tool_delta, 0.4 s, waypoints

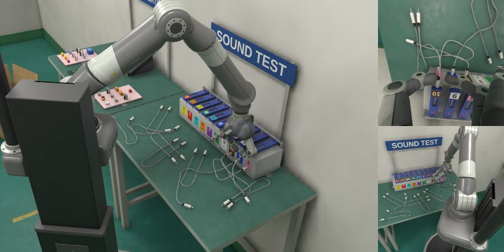R 213 974 1238, 6 100 4, -62 1 79, 16, tips 0 -21 158, 30 124 157, 0 18 160, -30 124 158. Base. Camera 1912, 1 57 82, 100 -1 0

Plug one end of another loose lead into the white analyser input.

R582479479507499556501t500501500i500501500m500500500r500500500 B500500500
